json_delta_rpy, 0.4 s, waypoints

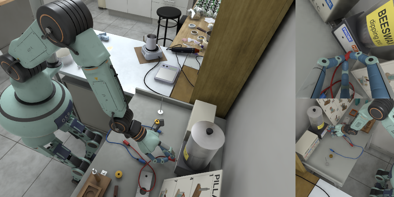R 589 -113 48, 75 -5 -66, 23 -91 34, 12, tips 0 -8 146, 19 12 147, -9 7 145. Base. Camera 563 -449 745, -14 66 -74, 97 24 4

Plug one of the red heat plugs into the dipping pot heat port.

{"arm": {"position": {"x": 9.7, "y": -1.8, "z": 0.9}, "rotation": {"roll": 0.0, "pitch": -0.3, "yaw": 0.0}, "grip": 0.00, "thumb": {"thumb_x": 0.0, "thumb_y": 5.5, "thumb_z": -2.6}, "index": {"index_x": -0.7, "index_y": -0.4, "index_z": -0.1}, "middle": {"middle_x": 7.3, "middle_y": -6.5, "middle_z": -4.7}}, "base": {"forward": 0.1, "left": 0.0, "turn_left": 0.0}}
